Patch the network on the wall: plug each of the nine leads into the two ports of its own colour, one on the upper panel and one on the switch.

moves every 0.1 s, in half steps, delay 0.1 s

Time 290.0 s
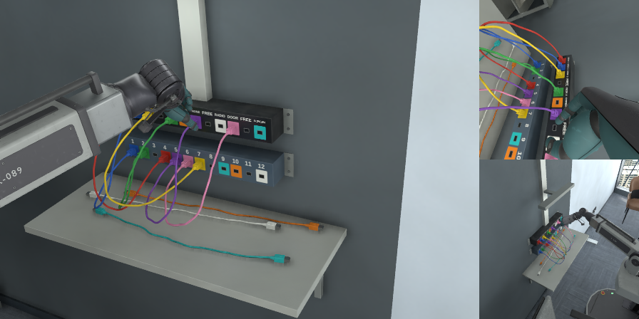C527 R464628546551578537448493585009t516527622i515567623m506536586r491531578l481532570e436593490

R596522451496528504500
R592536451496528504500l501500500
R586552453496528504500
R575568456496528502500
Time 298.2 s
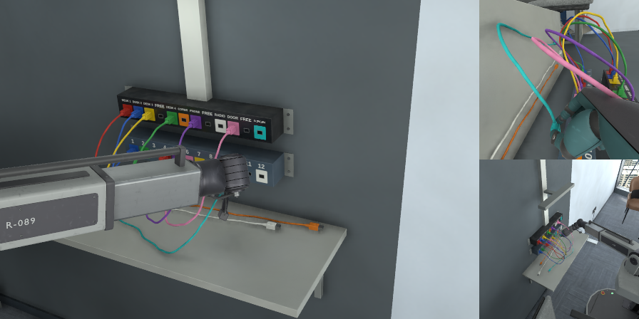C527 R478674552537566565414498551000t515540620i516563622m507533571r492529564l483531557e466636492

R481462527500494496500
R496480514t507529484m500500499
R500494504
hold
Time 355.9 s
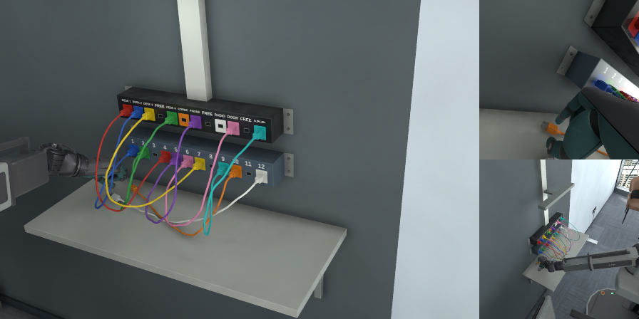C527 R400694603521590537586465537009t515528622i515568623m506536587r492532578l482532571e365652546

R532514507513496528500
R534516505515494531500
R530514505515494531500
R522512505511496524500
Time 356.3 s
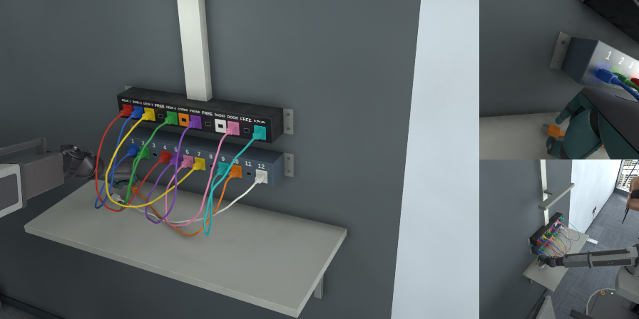C527 R405697604503589546590477537009t515528622i515568623m506536587r492532578l482532571e376653544

R516508503509498518500
R512506500506498512500
R508504500504498508500
R506502500504498508500
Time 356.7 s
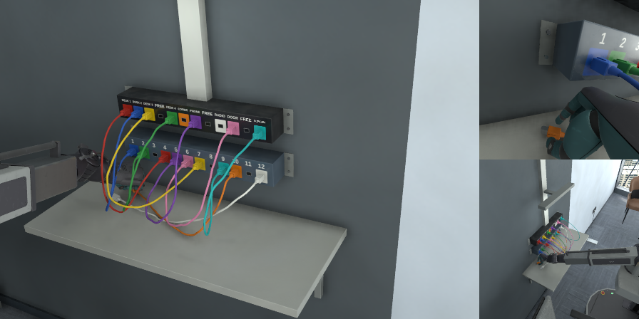C527 R408698605490585552592488538009t515528622i515568623m506536587r492532578l482532571e384654542

R506502500504500508500
R506504500504500506500
R506504500504500506500
R506504498504498508500
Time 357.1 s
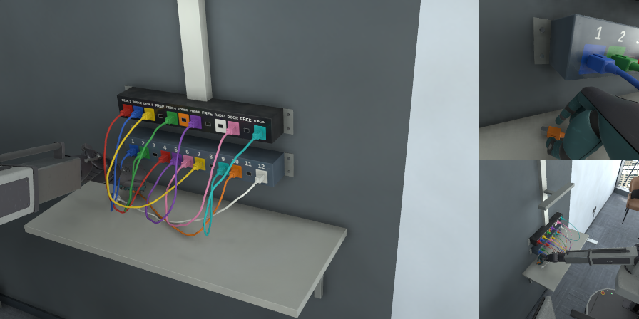C527 R409699605486583554592491538009t515528622i515568623m506536587r492532578l482532571e386655542

R506504498504498508500
R506506500504498506500
R506506500502498506500
R504506498502500508500
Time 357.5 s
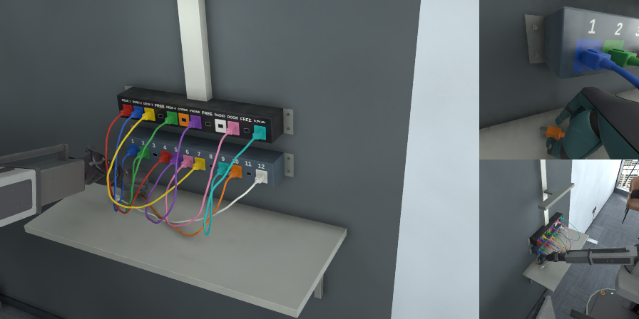C527 R409700605481581556592495539009t515528622i515568623m506536587r492532578l482532571e389656541

R504506498504500508500
R504508498504498508500
R504510498504498506500
hold
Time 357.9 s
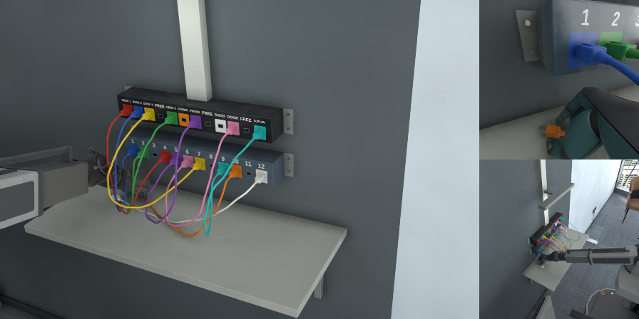C527 R410701605476579557592499540009t515528622i515568623m506536587r492532578l482532571e391657540

hold
R502502502
Rt499502500i500499500
Rt499504500i500497500
hold
Rt499504500i500497499
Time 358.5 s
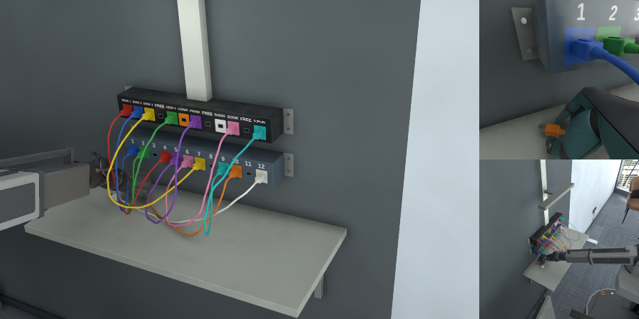C527 R410702605475578558592500540008t516529622i515567623m506536587r492532578l482532571e392658539

Rt499504500i501496499
Rt499504500i500498500
Rt499504500i500502501
Rt498504500
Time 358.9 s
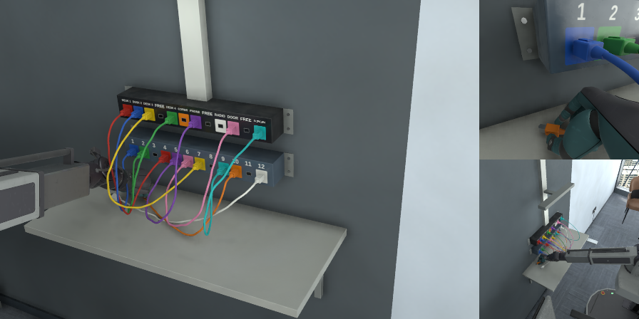C527 R410702605475578558592500540002t516532622i516562622m506536587r492532578l482532571e391658539

Rt498504500i500499500
Rt498505500i500496500
Rt498505499i500495499
Rt498501499i500499500
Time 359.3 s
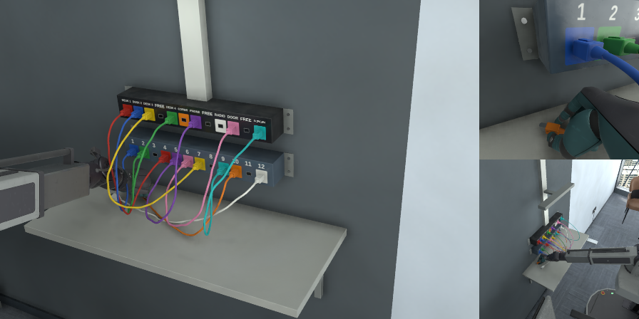C527 R410702605475578558592500540000t517535623i516563622m506536587r492532578l482532571e391658539

Rt499509496i501492498m500500498r500499498l501500499
Rt500517493i502483496m500498496r500499496l501499496
Rt501523490i504477493m500498496l502499496
Rm500498496r500499496l502499496
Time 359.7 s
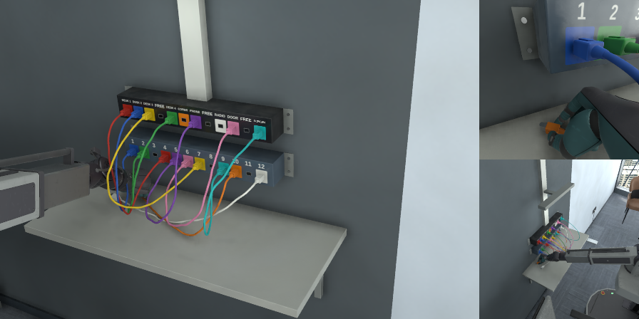C527 R410702605475578558592500540000t517537622i516561622m506536585r492531577l482532569e391658540

Rm500498496r500499496l502500496
Rt501523490m500498496r500499496l501499496
Rm500499496r500499496l501499496
Rt502523490m501499496r500499496l501499496
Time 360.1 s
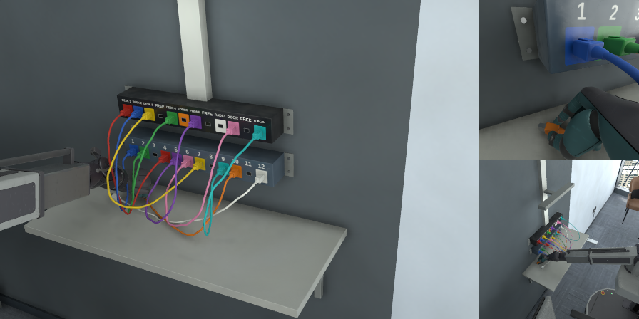C527 R410702605475578558592499540000t517537622i518560622m506533580r492530573l484531564e392658540

Rm501499496r500499496
R496502504500502500500m500499496r500499496l500500498
R484500511500506498500m500499496r500499496l500501498
R465496517498512496500
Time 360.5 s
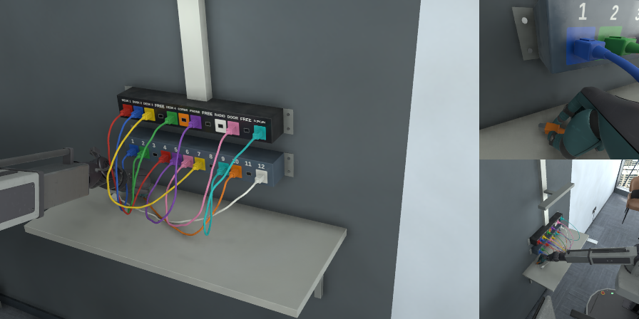C527 R409702605476578558592499539000t517537622i518560622m507532575r492529568l484530559e391658540

R451488518494522494500t503523489m500500497r500500496l500501499
R450480510492532494500t502517493i500487496l500501499
R452472498492536496500t502515494i499489497m500501498
R458470487492536498500t503518493i500487496m500501498r500500497
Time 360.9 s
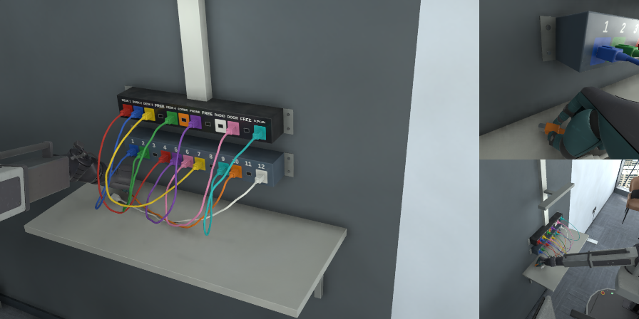C527 R400699608489581558597497522000t516536622i517560622m507532571r492528565l483531557e378655545

R465468479490538498500t503521491i502485495
R469470473488538500500t503522490i503482494
R469468469488536502500t503523489i504478492
R471470463488536504500t503522490
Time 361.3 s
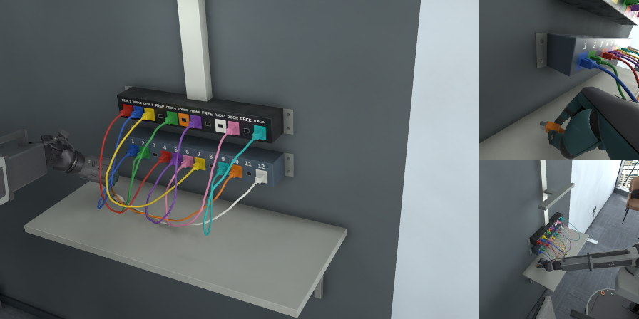C527 R393693603505584553600497496000t517538622i516561622m507533570r492528564l483531556e363649550

R473470457488536504500
R474470449486538504500i501477492
R474470443486536506500
R472472433484536507500
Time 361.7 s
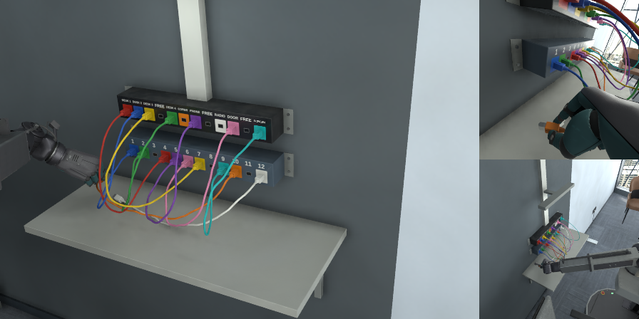C527 R387686593516589544595498470000t517538622i517561622m507533570r492528564l483531556e353641552

R473476419484534509500
R473478407484532511500
R477484397486526514500
R484490391485520516500
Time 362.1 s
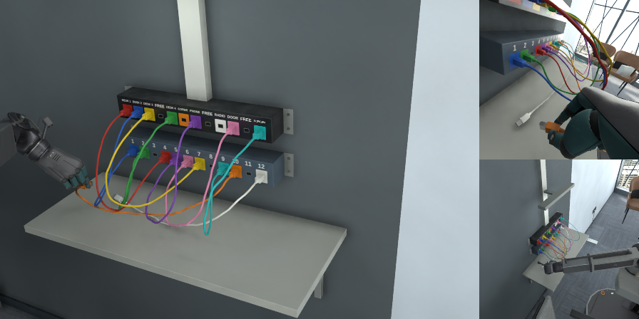C527 R381682576519593531586499449000t517538622i516561622m507533570r492528564l483531556e348634548

R492494390487514520500
R504496390489510524500
R518498389489506526500
R536496393489502528500
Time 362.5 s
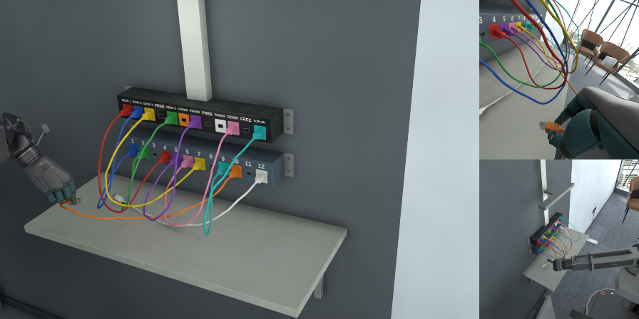C527 R379680552509597523580507441000t517538622i516561622m507533570r492528564l483531556e351628532

R553490402491502532500
R573482414491502532500
R588476431491504532500
R598472445489504530500
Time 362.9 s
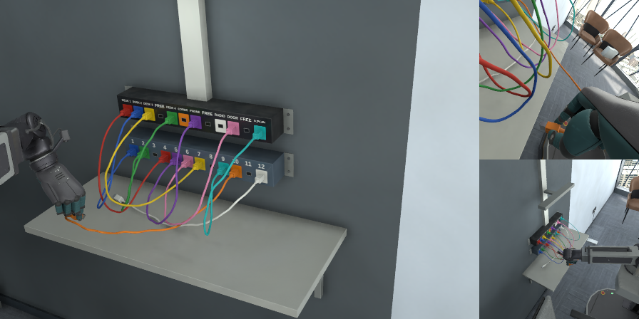C527 R391678533488598517577520439000t517538622i516561622m507533570r492528564l483531556e367622515

R601468457491504528500
R603464465493506528500
R605460471495506526500
R605454477497508524500
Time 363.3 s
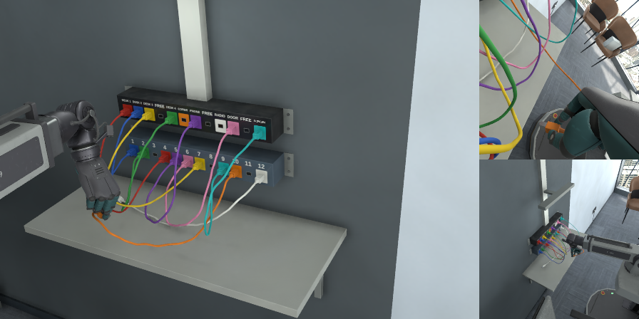C527 R411670523468594513569532435000t517538622i516561622m507533570r492528564l483531556e392615510

R601450481499508524500
R595442485503510524500
R586432489511512522500t503518492i503481494
R570428494519516521500t502516493i502483495
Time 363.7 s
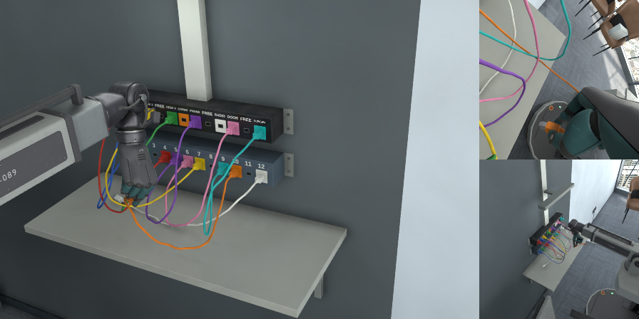C527 R430659519452586517558545432000t517538622i516561622m507533570r492528564l483531556e418606508

R548428498525516519500t503518492i503481494
R526432505530516515500t502521491i503479493
R512440512532518511500t502522490i504478492
R503448522532518511500
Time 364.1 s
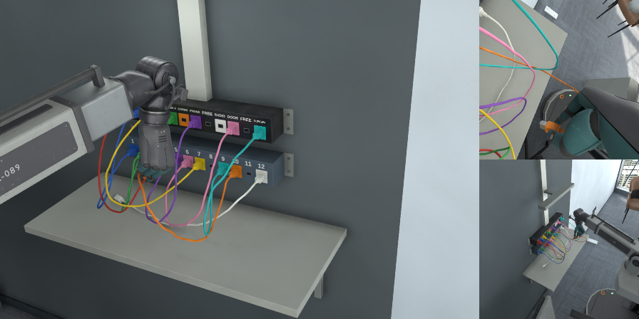C527 R439643520446575538543564437000t518538622i516561622m507533570r492528564l483531556e434593500

R501456528532518511500
R503464536534518511500
R505472544534518511500
R506478552534516511500
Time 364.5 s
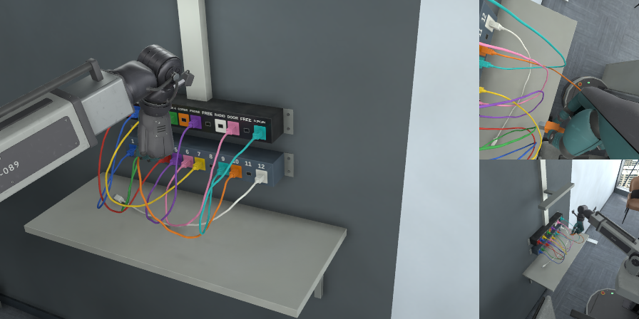C527 R439634527447559561530580449000t518538622i519561622m507533570r492528564l483531556e437588493

R510484560534516513500
R516492567532516513500
R522500573532516515500
R523506581534516515500
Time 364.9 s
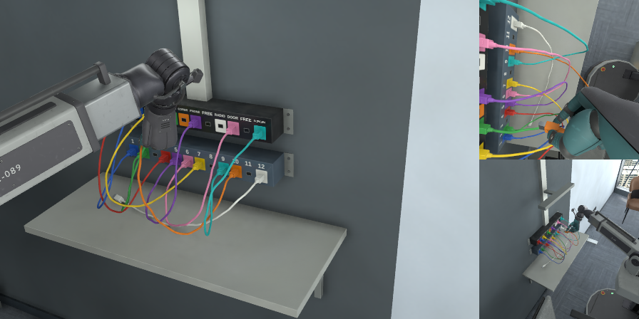C527 R441630541450538578518592466000t518538622i519561622m507533570r492528564l483531556e440589492

R527514585534516515500
R529524589532514515500
R531538589532512515500
R528544575528508511500
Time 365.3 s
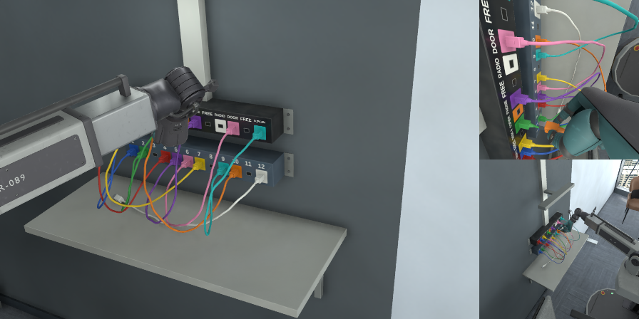C527 R447632559456513589504599487000t518538622i519561622m507533570r492528564l483531556e446599499

R520542551520506507500t503521490i501477492
R511532526t500522490
R504516512504500500500
R502506504t500519492i501480494
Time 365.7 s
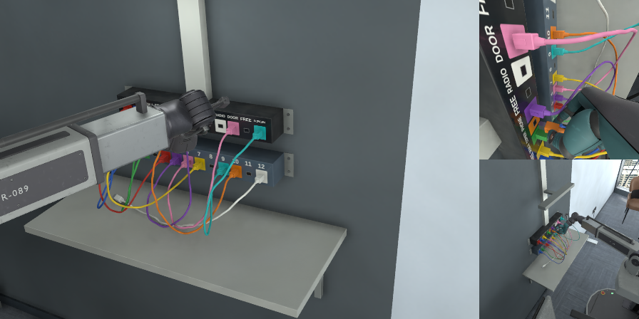C527 R451638568458500591500600499000t517538622i519561622m507533570r492528564l483531556e450611504

R502502502500500500500t500517493i500482494
Rt502520491i501480493
Rt503524489i502478492
Rt504525489i504477492
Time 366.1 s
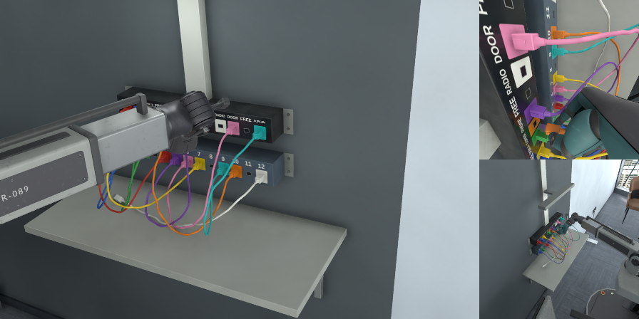C527 R451639568458500591500600500000t514537622i517560622m507533570r492528564l483531556e450611504

hold
hold
hold
Rt504524490i504481493
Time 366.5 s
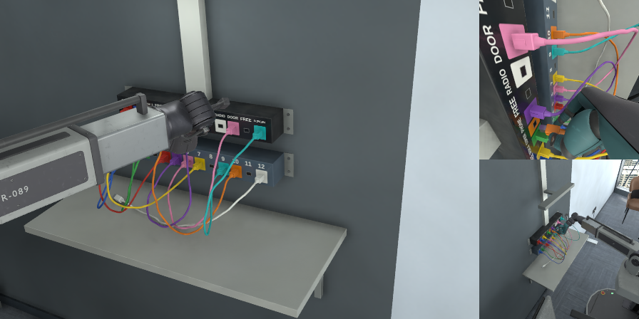C527 R451639568458500591500600500000t514536623i516559622m507533570r492528564l483531556e450611504

Rt504526489i504479492
Rt503519492i502485495
Rt504521492i499483494
Rt505519493i502484495
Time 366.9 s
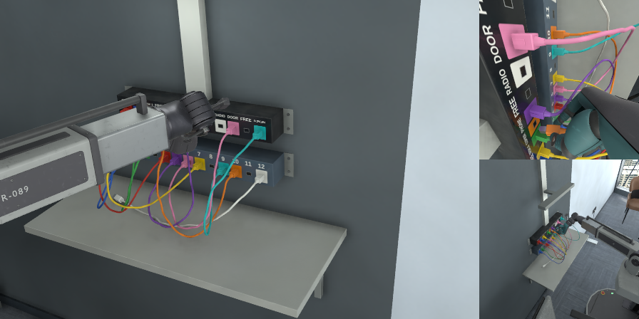C527 R451639568458500591500600500000t512537623i517560622m507533570r492528564l483531556e450611504

Rt504514495i501489497
hold
hold
hold
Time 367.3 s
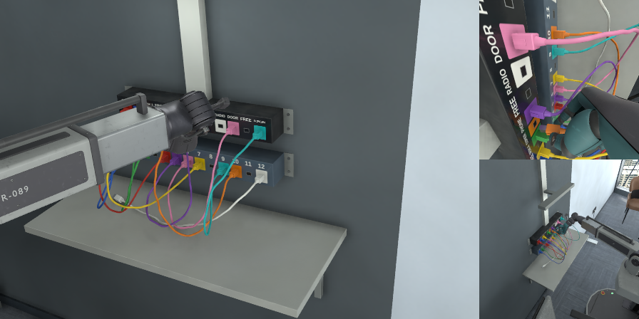C527 R451639568458500591500600500000t513537623i516560622m507533570r492528564l483531556e450611504

hold
hold
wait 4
R502502504498498508500
R502504506495498518500
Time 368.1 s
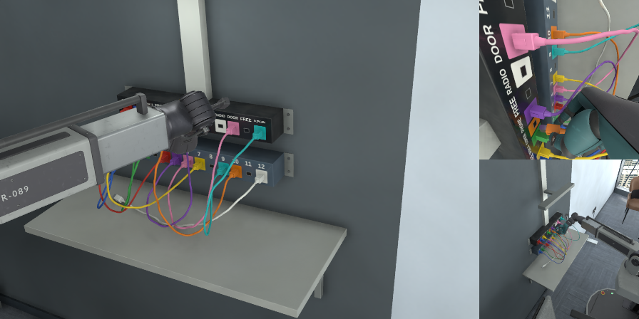C527 R451639568458500591500600500000t513537623i516560622m507533570r492528564l483531556e450611504

R504504506493498526500t503515494i502487496
R504504506491498528500t503518493i502484495r499501499
R504504506493498522500t504520492i503482494
R502502506495498516500t504522491i503480494
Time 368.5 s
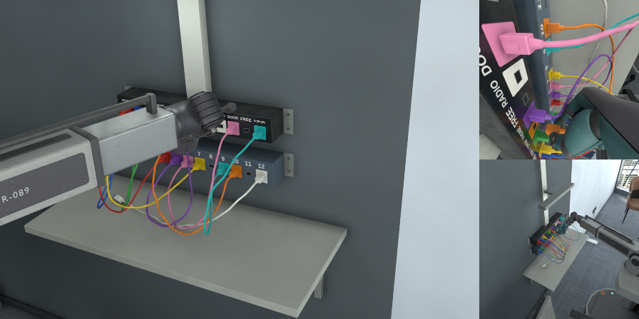C527 R451639569457498590484599495000t513537623i516561622m507533570r492528563l483531556e455613507

Rt504519492i503482494
Rt503517493i502484495r500500499
Rt503515494i502487496
Rt503514495i502488497
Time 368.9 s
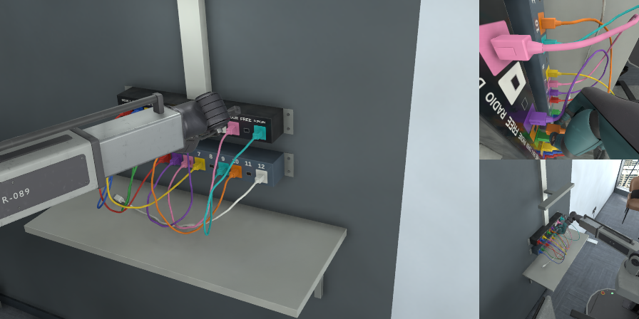C527 R451639569457497590478597493000t513537623i516561622m507533570r492529564l483531556e457613508

hold
hold
R504500506i502486496
R506500508i502487497
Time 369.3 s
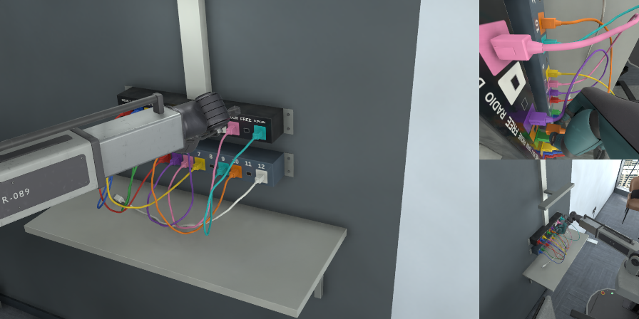C527 R451639569457497590478597493000t513537623i516561622m507533570r492529564l483531556e457613508

R508500512t503516494i502485496
R508500514t504518493i503483495
R508500514t504520492i503481494
Rt504522490i503478493
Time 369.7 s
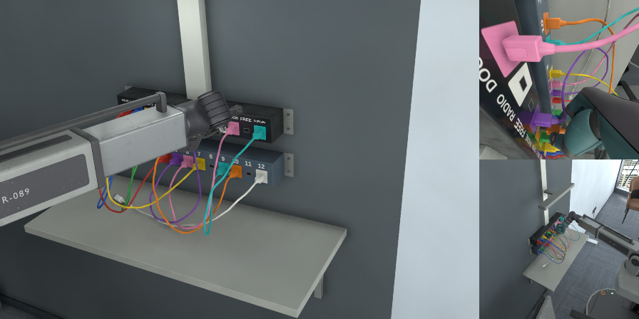C527 R452639571457497590478597493000t513538623i516561622m507533570r492529564l483531556e459613510

Rt506524489i504476491
Rt506525488i505475491
hold
hold
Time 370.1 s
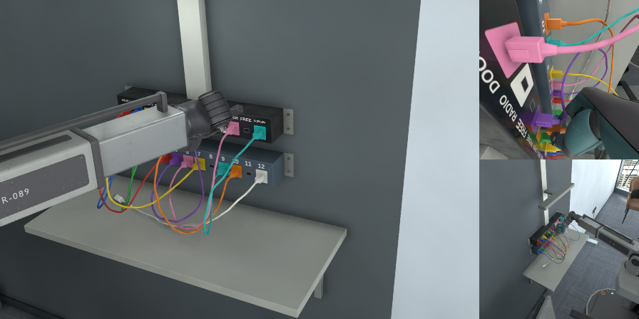C527 R453639571457497590478597493000t512538622i516561622m507533570r492529564l483531556e459614510

R500500500
R498502492
R496502488
R496500490
